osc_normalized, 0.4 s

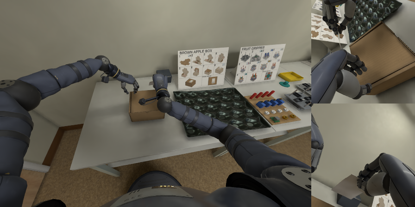R 631 -66 216, 80 1 -60, 60 1 80, 0, tips 15 41 124, 22 51 125, 4 52 126, -12 47 120, -28 49 110. L 621 91 150, 0 0 -100, -4 100 0, 29, tips 15 -25 125, 21 -69 125, 4 -68 125, -13 -69 121, -27 -72 109. Camera 127 -9 609, 64 -7 -77, -12 -99 0

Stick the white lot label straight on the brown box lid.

[-0.312, 0.279, -0.015, 0.005, -0.120, -0.019, 1.00, 0.000, 0.000, 0.000, 0.000, 0.000, 0.000, 0.000, 0.000, 0.000, 0.000, 0.000, 0.000, 0.000, 0.000, 0.000, 0.000, 0.000, 0.000, 0.000, 0.000, 0.000, 0.39, 0.000, 0.000, 0.000, 0.000, 0.000, 0.000, 0.000, 0.000, 0.000, 0.000, 0.000, 0.000, 0.000, 0.000, 0.000]
